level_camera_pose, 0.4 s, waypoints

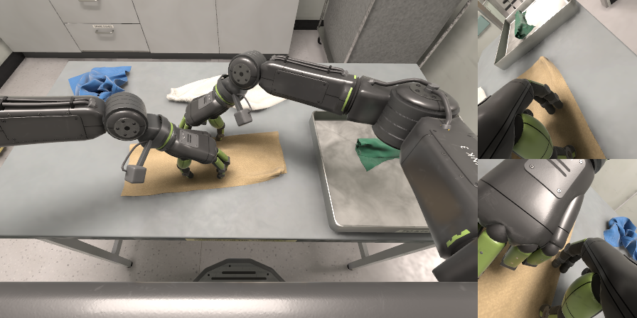R -89 489 369, -3 100 0, -100 -3 -9, 55, tips 15 12 124, 24 82 126, 7 82 126, -10 40 66, -21 39 59. L -81 489 264, 3 100 0, -100 3 -9, 55, tips 15 -12 124, 24 -82 126, 7 -81 125, -10 -40 66, -21 -39 60. Base. Head 0 58. Camera 1328, 0 85 53, 100 0 0
R478622342497600500400497491055t500500500i500500500m500500500r500500500l500500500 L480622316503600500400503491055t500500500i500500500m500500500r500500500l500500500 B500500500 E500500

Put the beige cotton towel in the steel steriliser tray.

R478623342497600500400497491055l499500500 L480624316503600500400503491055l501500499
